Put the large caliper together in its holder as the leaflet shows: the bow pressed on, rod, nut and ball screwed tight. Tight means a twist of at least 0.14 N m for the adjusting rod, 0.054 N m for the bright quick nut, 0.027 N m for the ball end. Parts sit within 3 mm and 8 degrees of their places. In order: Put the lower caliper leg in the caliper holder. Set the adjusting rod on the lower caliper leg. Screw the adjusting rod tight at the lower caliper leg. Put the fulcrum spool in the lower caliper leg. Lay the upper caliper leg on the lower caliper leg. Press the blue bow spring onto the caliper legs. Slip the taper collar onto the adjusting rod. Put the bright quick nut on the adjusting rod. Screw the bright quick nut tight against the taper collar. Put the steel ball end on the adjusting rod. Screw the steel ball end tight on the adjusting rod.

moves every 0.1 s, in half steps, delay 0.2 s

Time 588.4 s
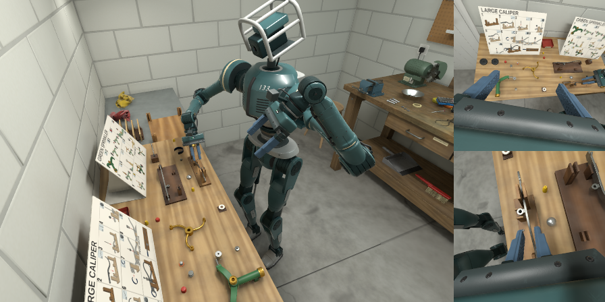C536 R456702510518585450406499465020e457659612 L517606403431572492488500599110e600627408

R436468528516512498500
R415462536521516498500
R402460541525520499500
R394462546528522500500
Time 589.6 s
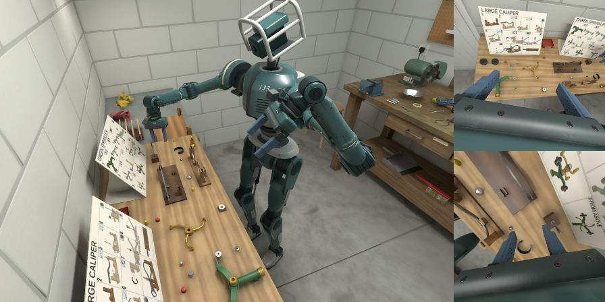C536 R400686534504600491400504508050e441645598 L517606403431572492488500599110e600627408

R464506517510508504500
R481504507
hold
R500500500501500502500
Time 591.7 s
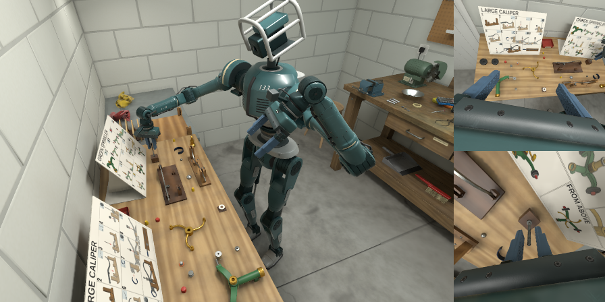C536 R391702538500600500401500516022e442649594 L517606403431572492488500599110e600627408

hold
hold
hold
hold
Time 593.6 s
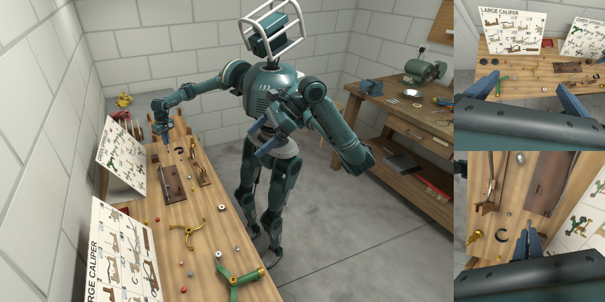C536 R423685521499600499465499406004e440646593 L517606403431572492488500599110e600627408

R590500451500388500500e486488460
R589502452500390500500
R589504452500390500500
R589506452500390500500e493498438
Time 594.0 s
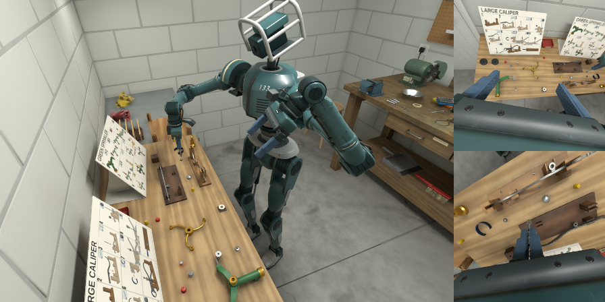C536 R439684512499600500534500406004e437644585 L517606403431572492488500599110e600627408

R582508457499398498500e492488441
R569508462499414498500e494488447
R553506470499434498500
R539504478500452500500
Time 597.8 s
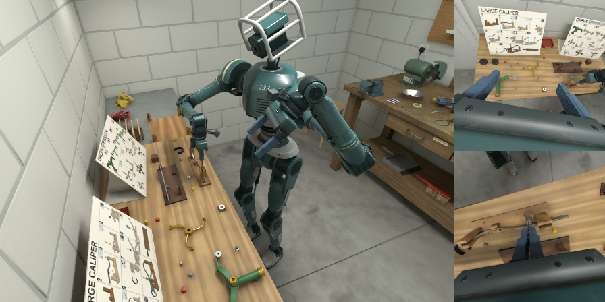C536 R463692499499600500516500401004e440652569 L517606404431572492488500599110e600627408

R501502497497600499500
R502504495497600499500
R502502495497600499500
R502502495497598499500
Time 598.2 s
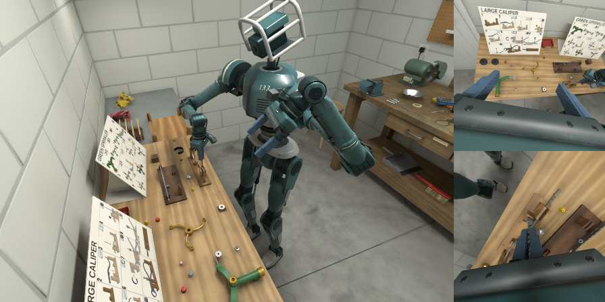C536 R463692499499600500448499415004e443657569 L517606404431572492488500599110e600627408

R502504495497598499500
R502502495497600499500
R502502493498600501500
R500502494498600501500
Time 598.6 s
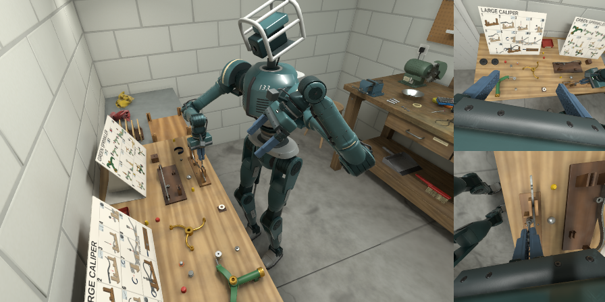C536 R463692500499600500403499478004e446662568 L517606404431572492488500599110e600627408

R500504494496600501500
R500504494496600501500
R500502494496600501500
R498502494496600500500
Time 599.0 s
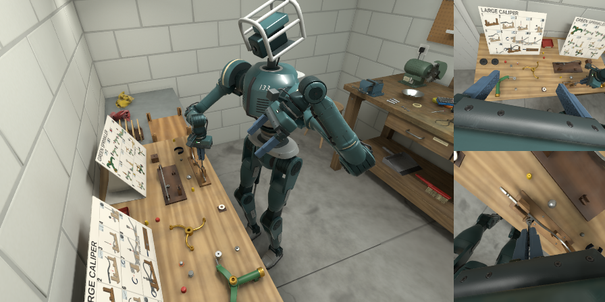C536 R464692499499600500412499547004e451667567 L517606404431572492488500599110e600627408

R498502494496598501500
R499502496498598501500
R499502496498600501500
R499504496498600501500
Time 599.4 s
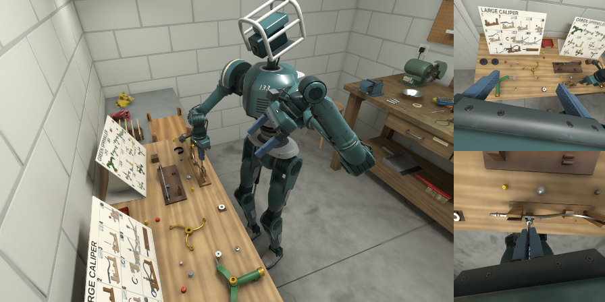C536 R464692499499600500455500589004e453669567 L517606404431572492488500599110e600627408

R499504496498600501500
R499502496498600501500
R499502496498600501500
R499504496496594501500
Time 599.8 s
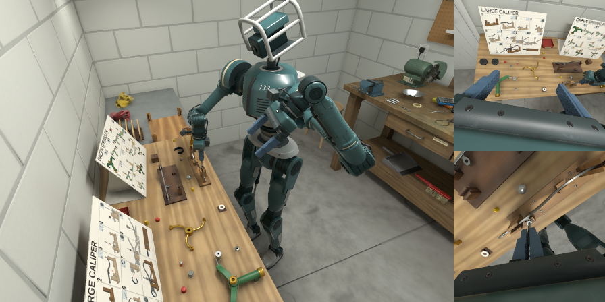C536 R464692499499600500525500597004e453669566 L517606404431572492488500599110e600627408

R499504498496586501500
R499504498496564500500
R499504498497534499500
hold
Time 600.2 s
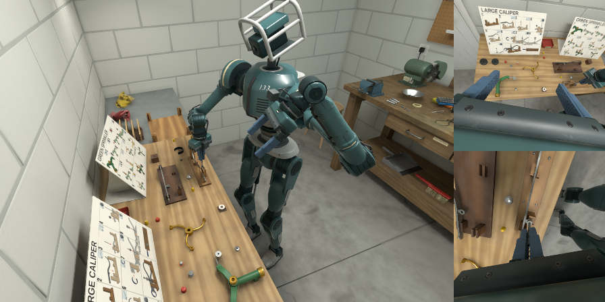C536 R464693499499600500574501567004e453669566 L517606403431572492488500599110e600627408

hold
hold
R500500500500500500500e497500499
Re500500500
Re502502499
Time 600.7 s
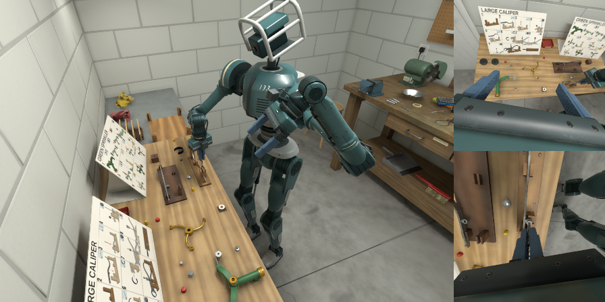C536 R464693499499600500578501563004e452669566 L517606404431572492488500599110e600627408

Re504506499
R500500500500496500514
R497502499497482499510
R497504499497464499500e473474513
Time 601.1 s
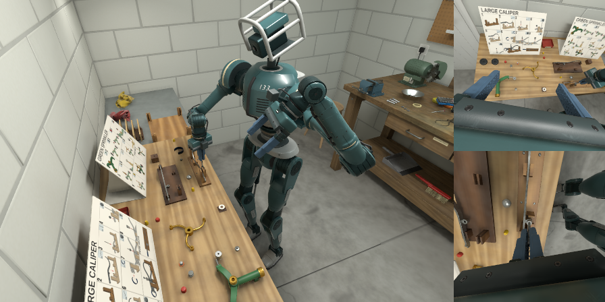C536 R464693499499600500577501563007e452668566 L517606403431572492488500599110e601627408

R500502500498446501500e454448514
R500500500498430501500e442426512
R500498500500410500500e445416509
R498500501500396500500
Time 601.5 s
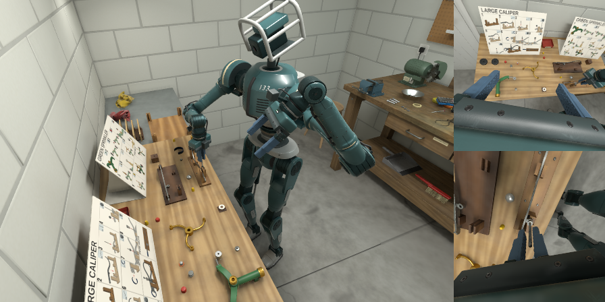C536 R464693499499600499543502590014e444659569 L517606403431572492488500599110e600627408

R500500500500390500500
R501500502500388500500
R500498500501388502500
R500500500500390500500
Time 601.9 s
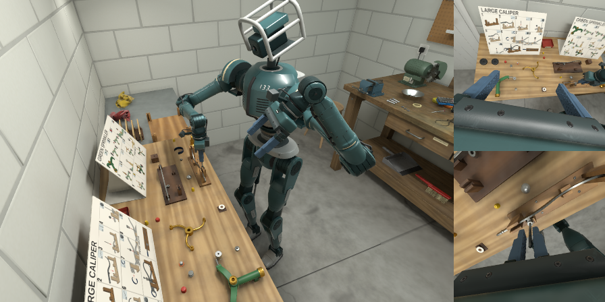C536 R464693499499600499476501597014e439649569 L517606403431572492488500599110e601627408

R500500500500390500500
R500500500500388500500
R500500500501388502500
R500500500501388502500
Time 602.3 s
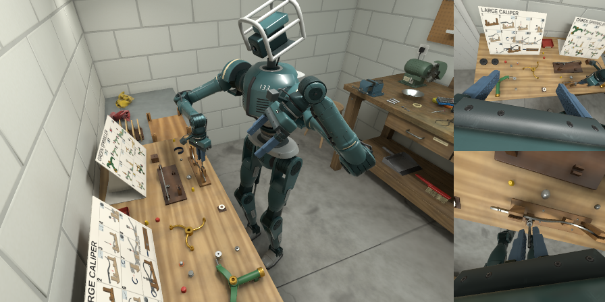C536 R464693499499600499414500551014e437645569 L517606403431572492488500599110e601627408

R500500500500388500500
R500500500500388500500
R498500501500388500500
R500500500500388500500
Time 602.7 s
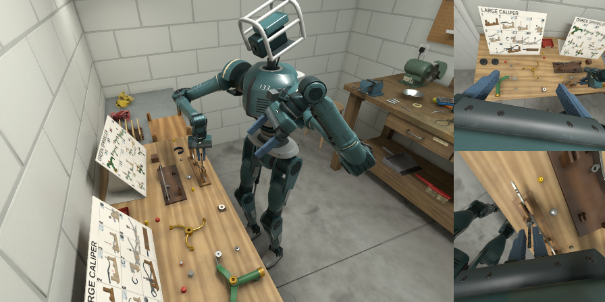C536 R464693499499600499404499473014e435640569 L517606403431572492488500599110e601627408

R500500500500388500500e492474497
R500500500501388502500
R498498501501386502500
R500500500500388500500
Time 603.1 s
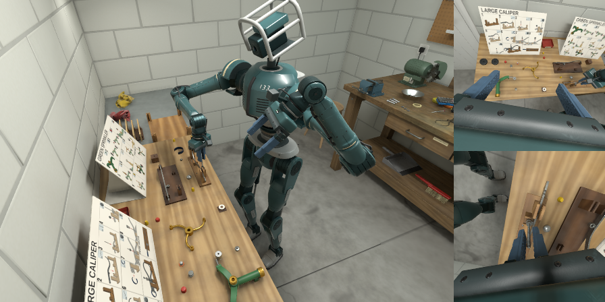C536 R464693499499600499452499412014e434636568 L517606403431572492488500599110e601627408

R500500500500388500500
R499500498500392500500
R500500500500406500500
R500500500500438500486
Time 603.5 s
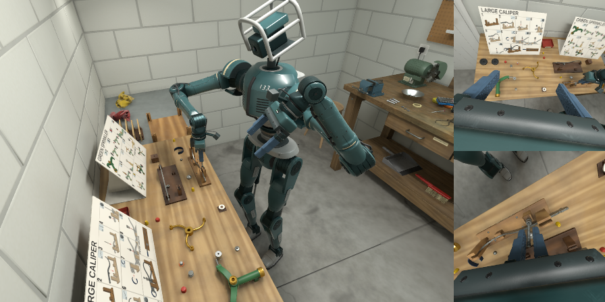C536 R464693499499600499537499407014e433632568 L517606403431572492488500599110e600627408

R500500500500498500500
R500500500500554500500
R500500500500590500500
R502500499500608500500
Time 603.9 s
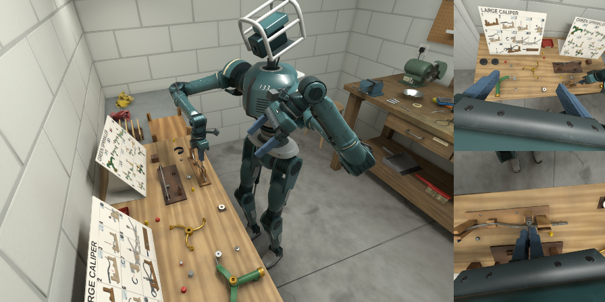C536 R463693499499600499538499407005e433632567 L517606404431572492488500599110e600627408

R501500497499614498500
R501500497497616499500
R501500497497616499500
R501500497497616499500
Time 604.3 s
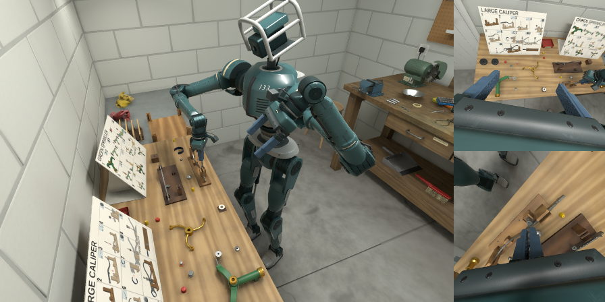C536 R463693499499600500461500408004e434636568 L517606404431572492488500599110e600627408

R500500496497616499500e503514503
R500500496497616499500
R500500496497616499500
R500500496496616501500
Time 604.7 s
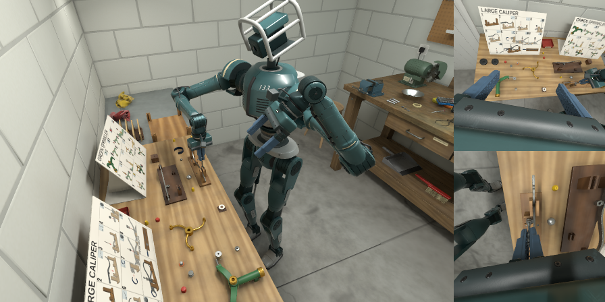C536 R464693499499600500406500467004e434639568 L517606404431572492488500599110e600627408

R500500496496616501500
R500500494496616501500
R498500494498616501500
R498500494498616501500
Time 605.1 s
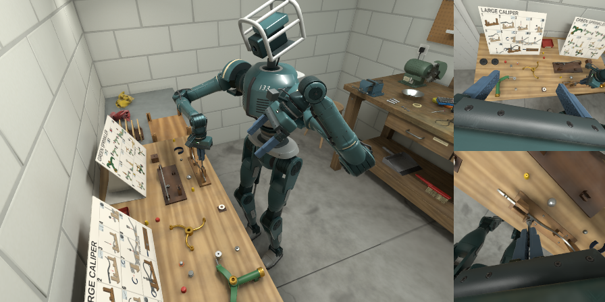C536 R464693499499600500412499547004e436644569 L517606404431572492488500599110e600627408

R499500496498616501500
R499500496496616501500
R497500497498616501500
R497500497498616501500
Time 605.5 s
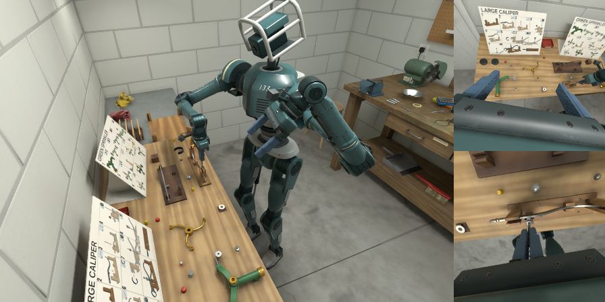C536 R464693499500600500475500597004e438649569 L517606404431572492488500599110e600627408

R497500497498616501500
R497500499498612501500
R497500499498598501500
R497500499500574500500
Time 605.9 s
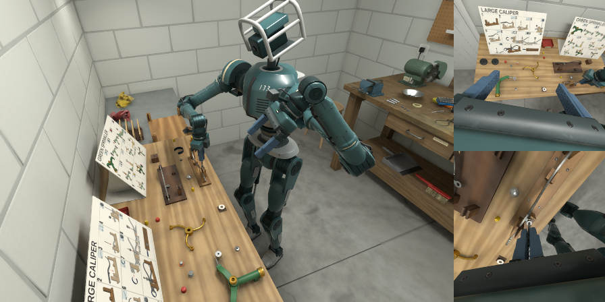C536 R464693499500600499554501584004e441655569 L517606403431572492488500599110e600627408

R497500499500540500500e502502499
hold
R500500500499502503500
hold
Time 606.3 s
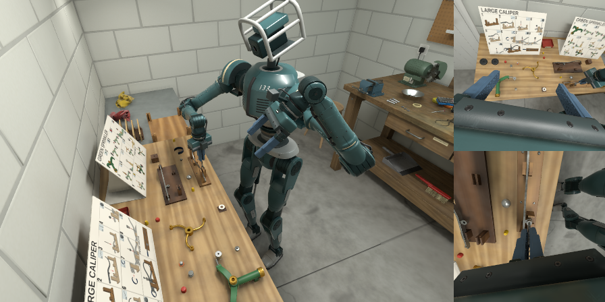C536 R464693499500600500579500561004e442656569 L517606403431572492488500599110e600627408

hold
R497498499500470500514
R497498499500438500510
R498500501498410501500
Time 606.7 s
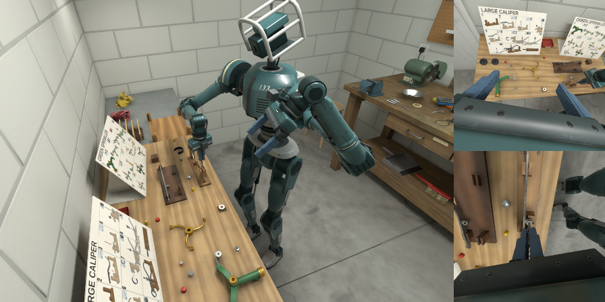C536 R464693499500600499575501566005e442656569 L517606403431572492488500599110e600627408

R501502502501394502500
R502500499501386502500
R499498498500384500500
R500500500500386500500
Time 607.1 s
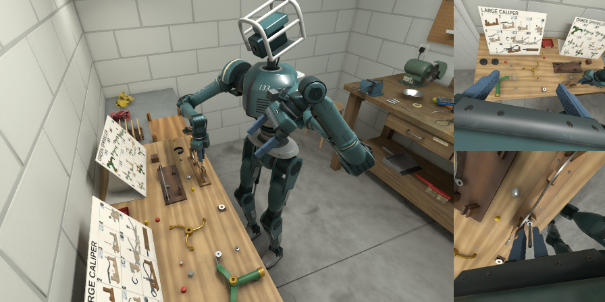C536 R464693499499600499513501599014e439651569 L517606404431572492488500599110e600627408

R501500502500386500500
R501500502500386500500
R500500500500384500500
R500500500500384500500
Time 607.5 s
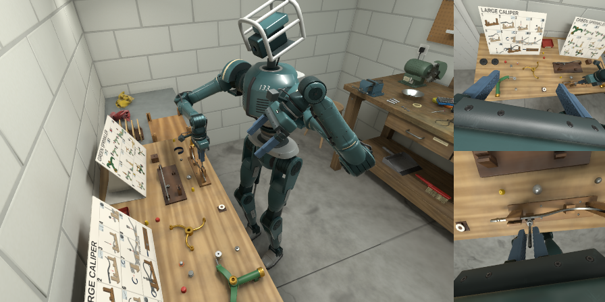C536 R464693499499600499436500577014e437646569 L517606404431572492488500599110e600627408

R499500498500384500500
R500500500500386500500
R500500500498386501500
R500500500498386501500
